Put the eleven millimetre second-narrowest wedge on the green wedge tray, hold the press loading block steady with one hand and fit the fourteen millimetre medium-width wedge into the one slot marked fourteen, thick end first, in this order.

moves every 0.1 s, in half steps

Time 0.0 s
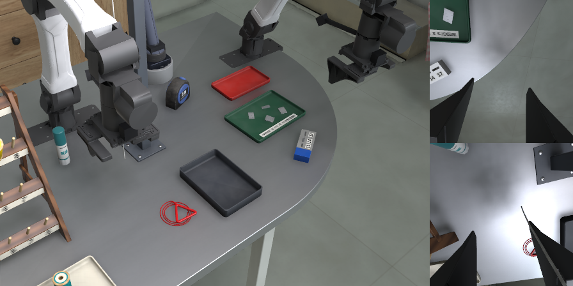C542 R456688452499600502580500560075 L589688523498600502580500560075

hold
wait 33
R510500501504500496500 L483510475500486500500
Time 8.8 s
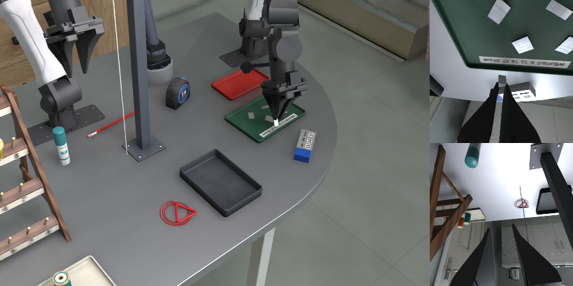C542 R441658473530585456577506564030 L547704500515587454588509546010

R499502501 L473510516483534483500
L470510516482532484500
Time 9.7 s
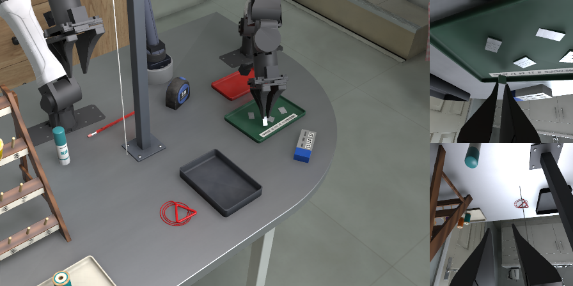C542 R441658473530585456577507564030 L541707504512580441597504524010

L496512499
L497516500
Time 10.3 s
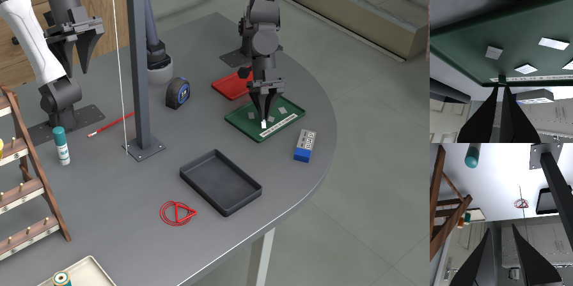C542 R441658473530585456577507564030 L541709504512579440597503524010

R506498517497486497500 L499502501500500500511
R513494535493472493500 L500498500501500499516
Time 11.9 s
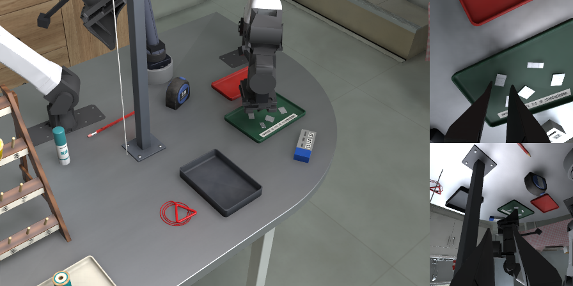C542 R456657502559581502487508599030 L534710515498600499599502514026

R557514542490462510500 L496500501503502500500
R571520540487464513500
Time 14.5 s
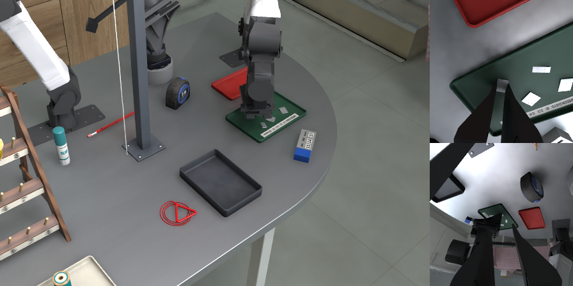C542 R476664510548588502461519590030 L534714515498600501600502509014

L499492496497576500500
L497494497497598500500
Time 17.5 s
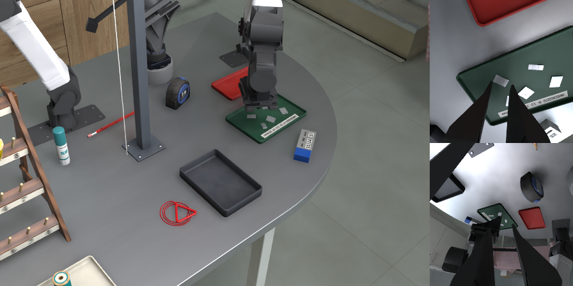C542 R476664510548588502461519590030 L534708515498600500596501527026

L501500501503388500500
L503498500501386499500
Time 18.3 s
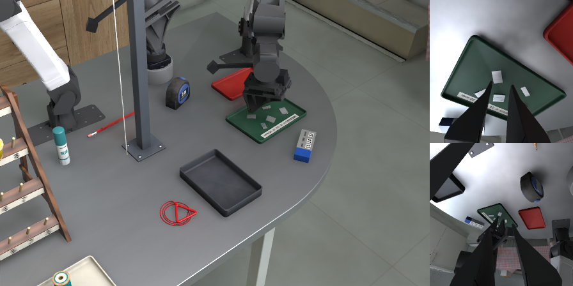C542 R476664510548588502461519590030 L534709515517598497535497594026

L501504499490478473500
L501502499489478472500
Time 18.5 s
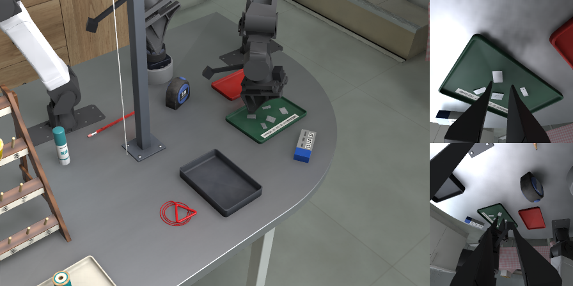C542 R476664510548588502461519590030 L535710515526596495527497596026

L503502500490478470500
L501500499492480472500
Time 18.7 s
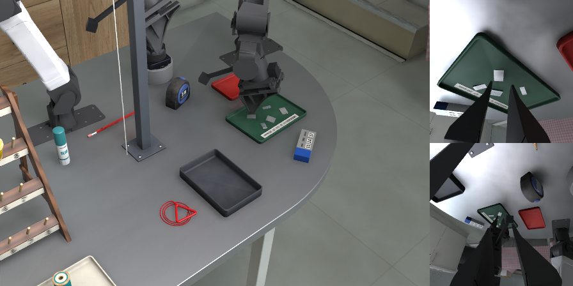C542 R476664510548588502461519590030 L535710515536593494520498598026

L501502499492478472500
L501504499492478472500
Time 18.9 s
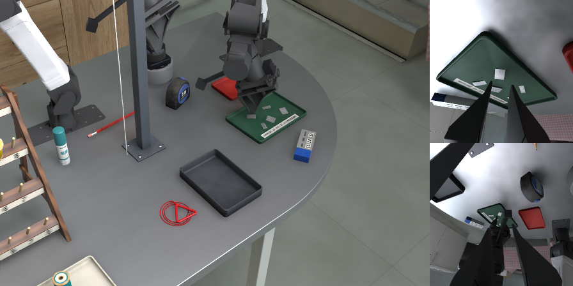C542 R476664510548588502461519590030 L535710515545589495512500599026

L501504499493480473500
L501500499494488483500
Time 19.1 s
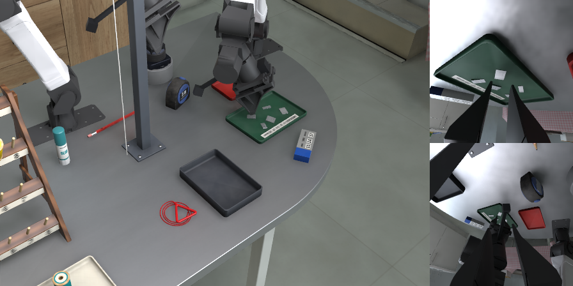C542 R476664510548588502461519590030 L535710515553585496506501600026

hold
hold
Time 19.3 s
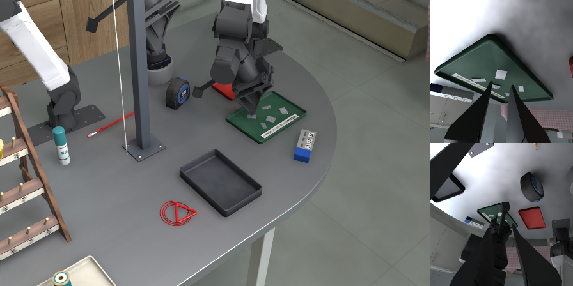C542 R476664510548588502461519590030 L535710515554584496505502600026

hold
L503510494500496500497
L504518493501494499496
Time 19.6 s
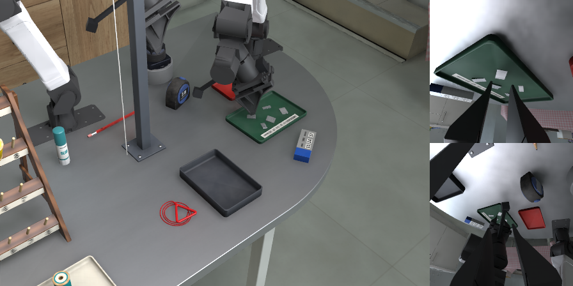C542 R476664510548588502461519590030 L535711514554584496504502600023

L506522494503496500500
L506518497
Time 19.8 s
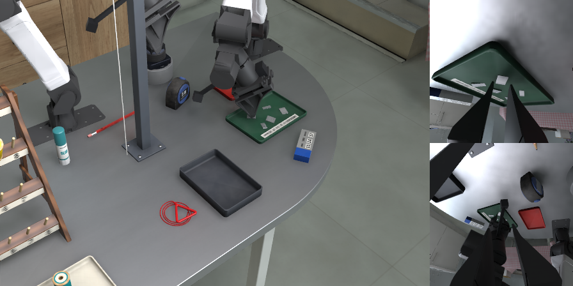C542 R476664510548588502461519590030 L536713514554584498503501600022

L503512497
L500510500501498501500
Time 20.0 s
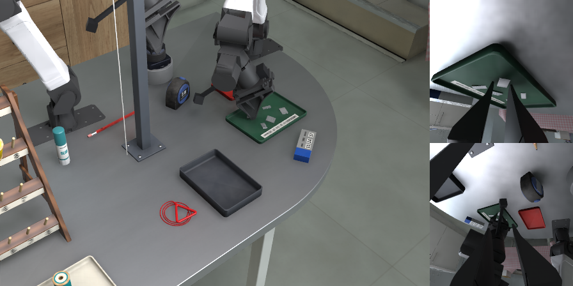C542 R476664510548588502461519590030 L536714513554584497503501600022

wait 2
L499502501
L497498503
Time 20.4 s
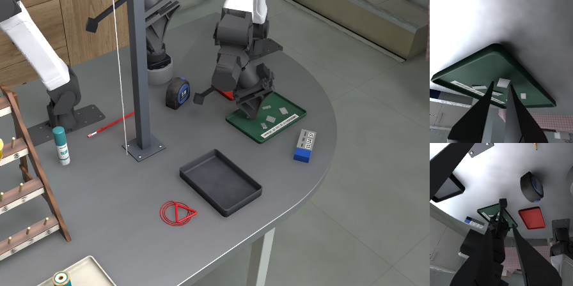C542 R476664510548588502461519590030 L536713514554584498503501600022

L497502503
L497508503
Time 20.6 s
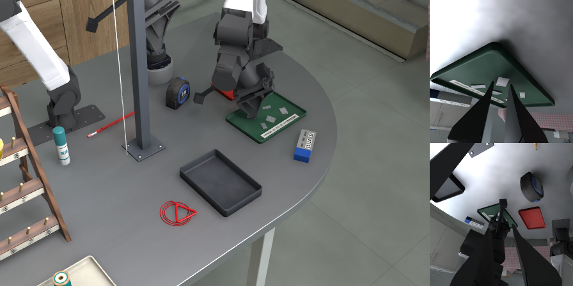C542 R476664510548588502461519590030 L536713514554584498503500600022

hold
hold
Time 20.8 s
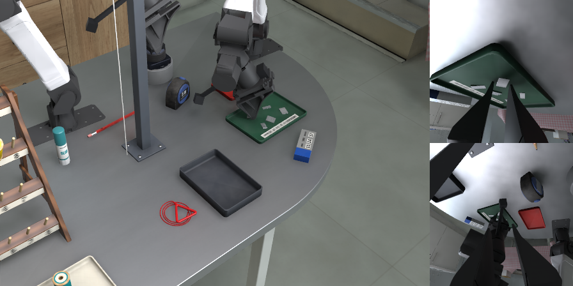C542 R476664510548588502461519590030 L536714514554584498502501600022

L499506504501500501497
hold
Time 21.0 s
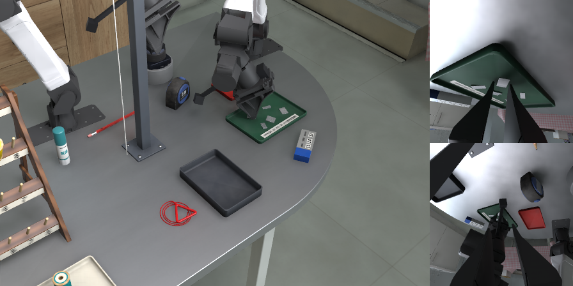C542 R476664510548588502461519590030 L536713514554584498502501600019

L496506504
L497506506501500501497
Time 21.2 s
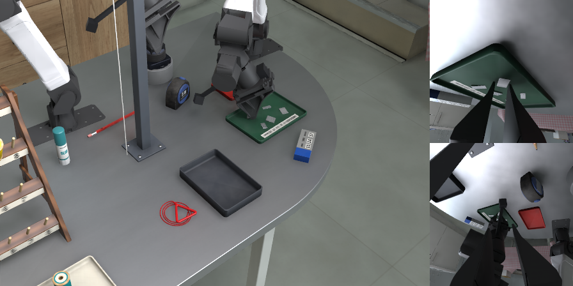C542 R476664510548588502461519590030 L536713513554584498502501600016

hold
L497506506503500500497
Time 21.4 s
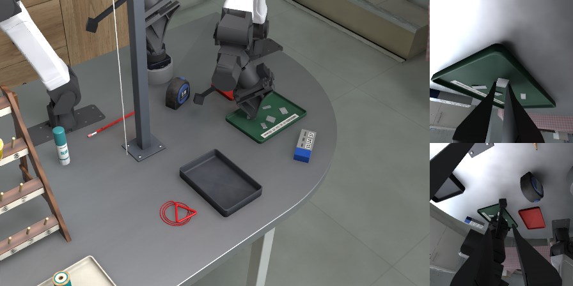C542 R476664510548588502461519590030 L536713513554584497502502600014

hold
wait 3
L500490503
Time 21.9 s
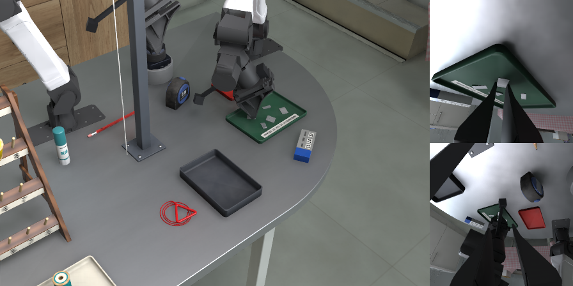C542 R476664510548587502461519590030 L536714513554584498502502600014

L506474497
L520466483500506503500
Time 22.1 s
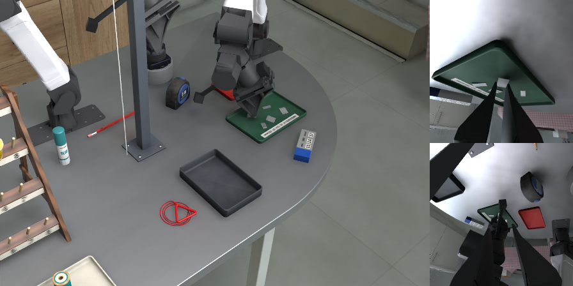C542 R476664510548587502461519590030 L536712514554584499502500600014

R507500499497498500500 L541466468499508504500
R538522496489500508500 L561468459499510504500
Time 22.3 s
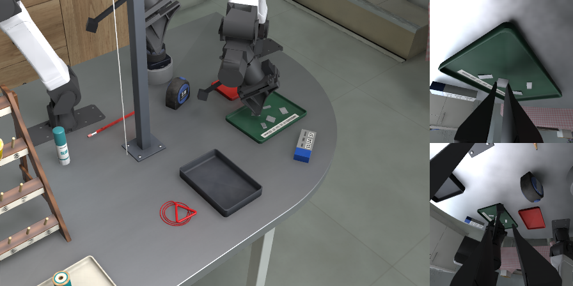C542 R477664510548588502461519590030 L540709511553585497505500600014

R574548492479500516500 L569472451499512504500
R598568487472500520500 L572482448499514504500
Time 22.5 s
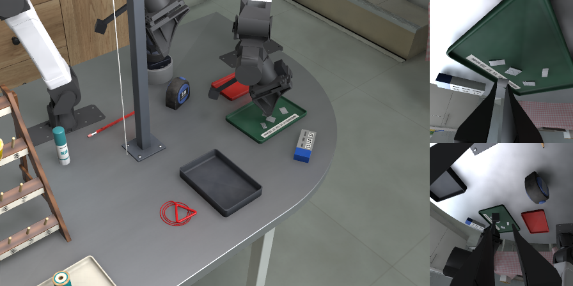C542 R483668509544590496460523589030 L547706506552585495508501600014

R599572486473498518500 L569492445499514504500
R596570489473498516500 L572498445501514504500
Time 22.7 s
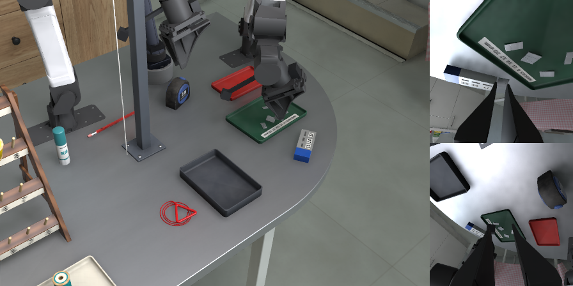C542 R493675508538592488458529586030 L553705501550586492513502599014

R599572492475498511500 L575498442501514504500
R598576493475498508500 L571500444499514504500
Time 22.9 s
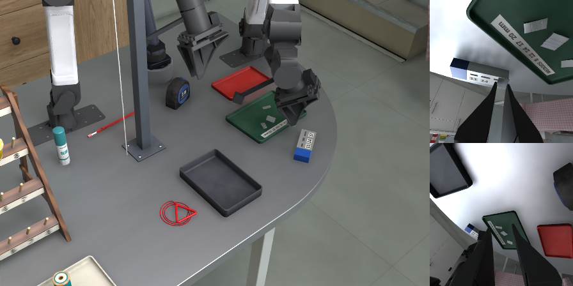C542 R502682507535592480457534583030 L561705495549587490518501598014

R599580494473496507500 L564504448499514504500
R596574492472496503500 L551510460500510503500
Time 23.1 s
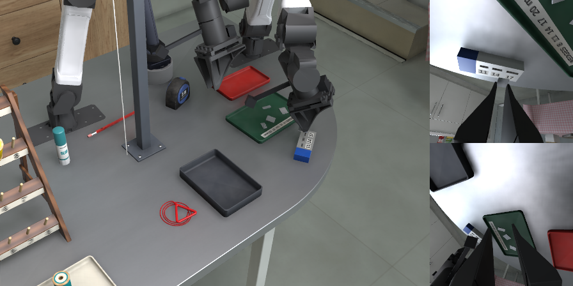C542 R510687507533591475455539581030 L565705491547587487522502598014

R595566496473496499477 L535514473501506501500
R602556503473494493500 L525518480500504500500
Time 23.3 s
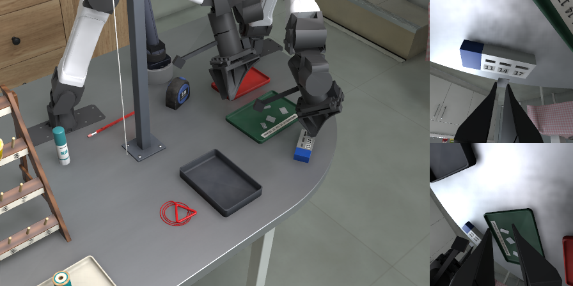C542 R521696506534587465454548575021 L571706487546588486525502597014

R613550509473494487500 L520518483499504501500
R619536503472496480500 L514512489
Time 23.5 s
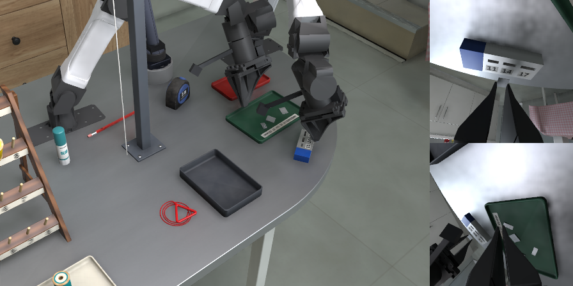C542 R532701507538582458455556569004 L572708486546588485526502596014

R622524494470500476500 L508506494
R620514490470504473500
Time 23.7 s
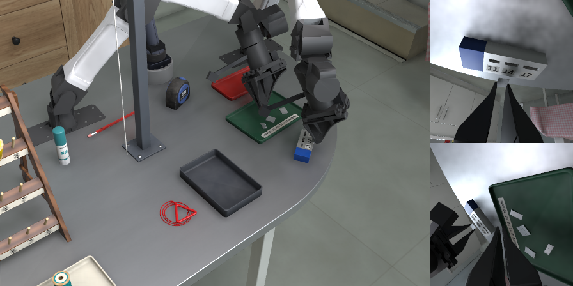C542 R544703506545574450460566564004 L573708485546588485526503596014

R617510493472506472500
R606508490473508470500
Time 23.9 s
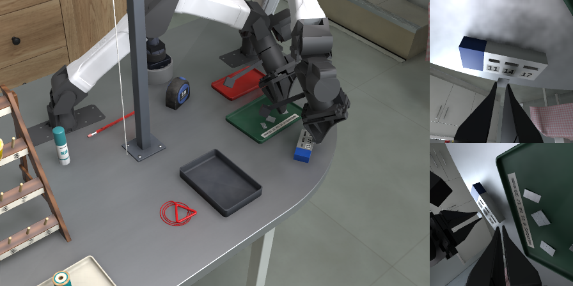C542 R556703506551565443469576558004 L573708485546588485526503596014

R593506486476508470500
R558504487484506482500
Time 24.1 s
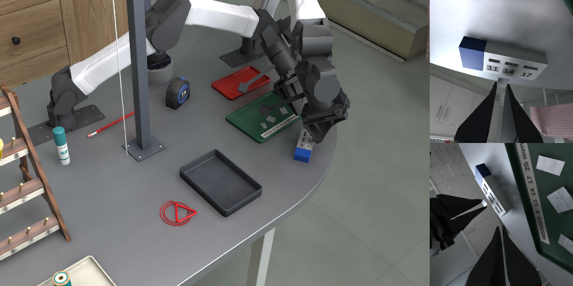C542 R565704505555554437479583552004 L573708485546588485526503596014

R525504492493504493500
hold
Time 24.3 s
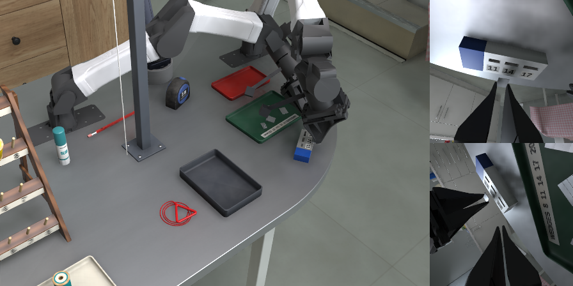C542 R568704504556551435482585550004 L573708485546588485526503596014

R501502496
R500504494
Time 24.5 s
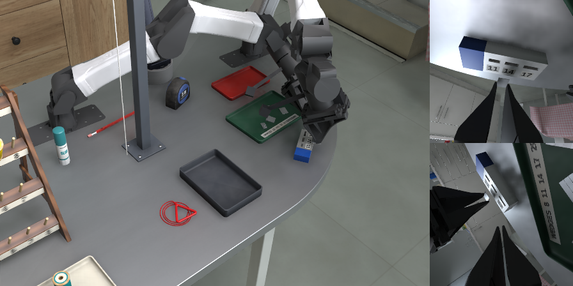C542 R568704504556550435482585550004 L573708485546588485526503596014

R501510484
R504516473499502501500
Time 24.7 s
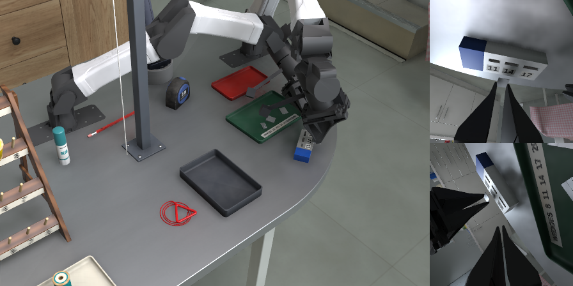C542 R569705503556550434483585550004 L573708485546588485526503596014

R507518467499504501500
R510512470
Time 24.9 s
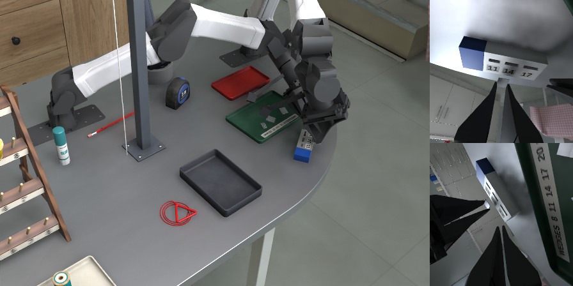C542 R569706499555550433483585550004 L573708485546588485526503596014

R507516476
R504524482503500503500
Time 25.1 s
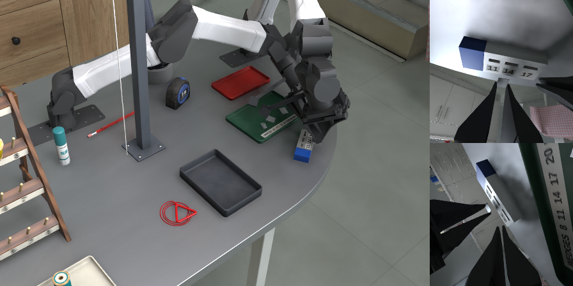C542 R570708497555550433483585550004 L573708485546588485526503596014

R499536490503498508500
R496540499504498510500
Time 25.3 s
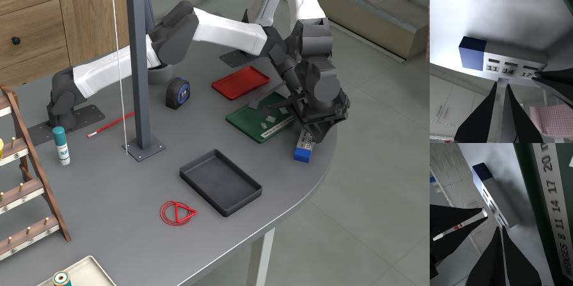C542 R570709497554551433482585550004 L573708485546588485526503596014

R493550501506498511500
R490562501506496514500
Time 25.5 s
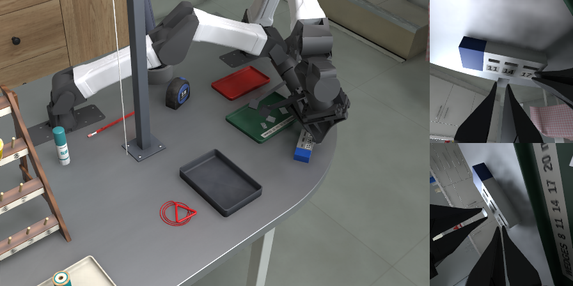C542 R570709497554552434481584550004 L573708485546588485526503596014

R490564501
hold
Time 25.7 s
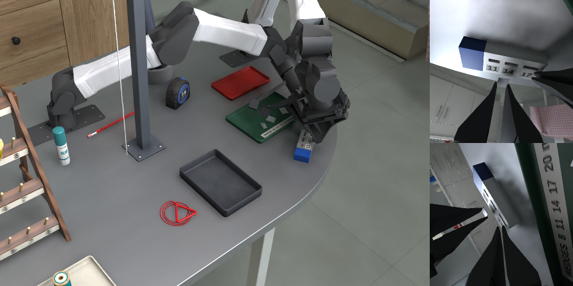C542 R570709497554551433481585550004 L573708485546588485526503596014

hold
L501510499
R489564500508496514500 L503518500503500500500
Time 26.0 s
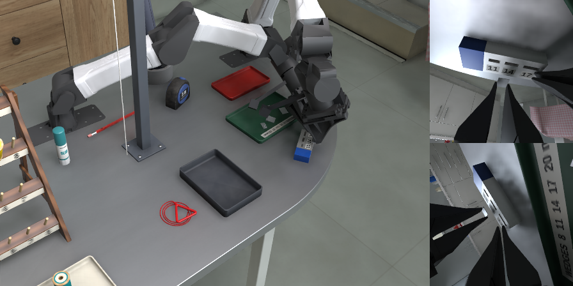C542 R570709497554551433481585550004 L573708485546588485526503596014

L499522504504500501500
L494522508506500503500
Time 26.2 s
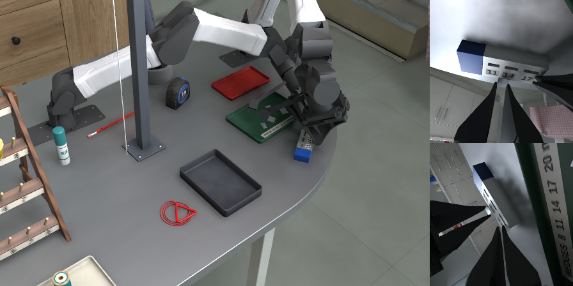C542 R570709497554551434481585550004 L573710485546588486527502596014

L492520511504500504500
L487522513506502506500
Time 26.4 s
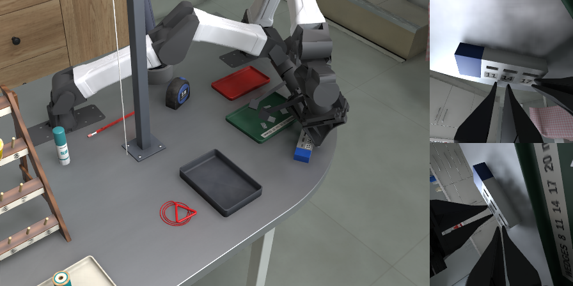C542 R570709497554551433481585550004 L573711485545588486527502596014

L483526517507502507500
L480526520508502508500
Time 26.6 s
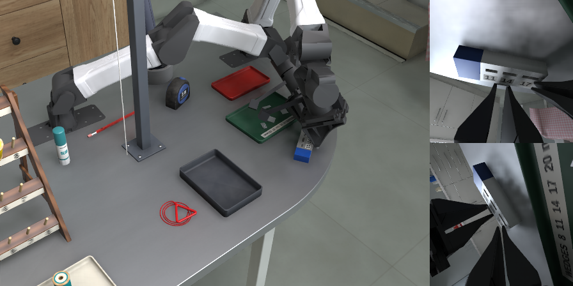C542 R570709497554551433481585550004 L572712486545588485527502596014

L479526521
L480526520510502507500
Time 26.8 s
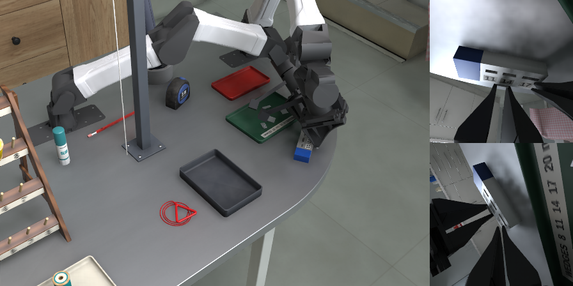C542 R570709497554551433481585550004 L572712486545588485527503596014

L486522517508502506500
L492516511507502504500
L499508504504500501500
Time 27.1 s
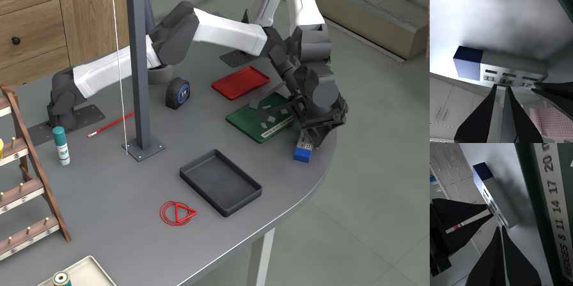C542 R570709497554551433481585550004 L573712486545588485527503596014

L501500499501500499500
L503484497
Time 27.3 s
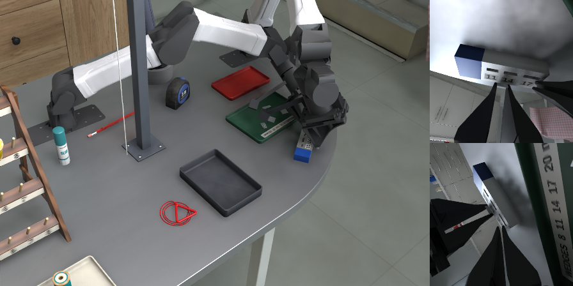C542 R570709497554551433481585550004 L573711485546588485526503596014

L501472499503500503500
L494470500503500511500
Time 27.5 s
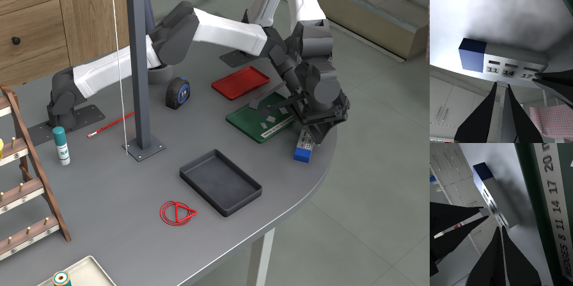C542 R570709497554551433481585550004 L573708485545588486526502596014

L492478503506500520500
L490488507508500528500
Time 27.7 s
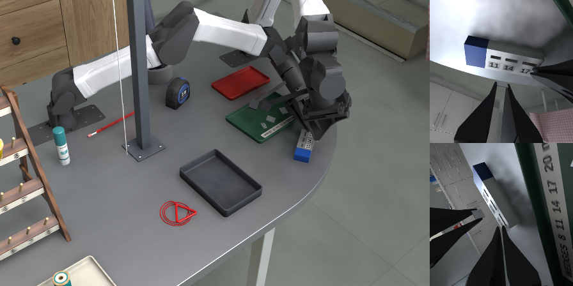C542 R570709497554551433481585550004 L572706486538592487526503596014

L487494507511500534500
L484496507513500538500
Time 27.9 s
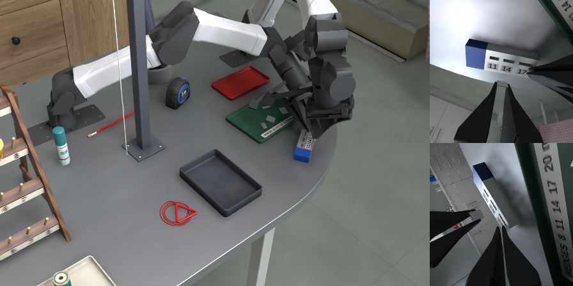C542 R570709497554551433481585550004 L571705486527596491526502597014

L483496506511500537500
L483498508511500537500
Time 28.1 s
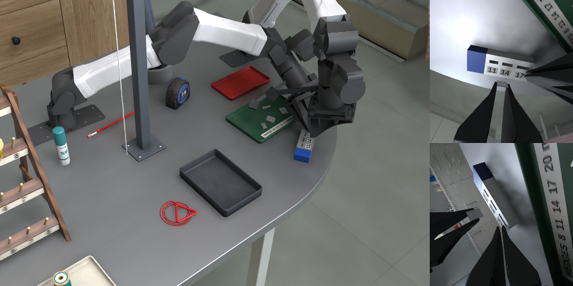C542 R570709497554551433481585550004 L569705487514599494526502597014

L483500508511500537500
L486504508510500538500
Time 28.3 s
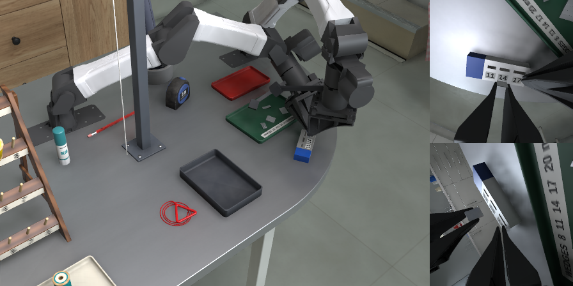C542 R570709497554551433481585550004 L567705488502600498526501597014

L487506507510500535500
L492506506507500524500
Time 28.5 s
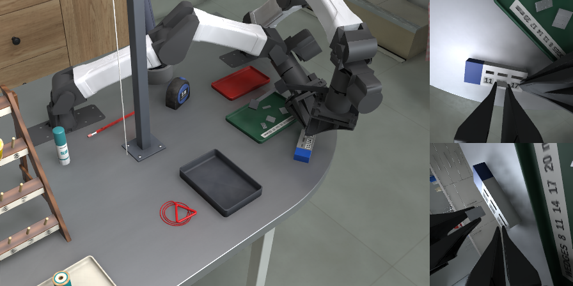C542 R570709497554551433481585550004 L566705489490600501525501597014

hold
hold
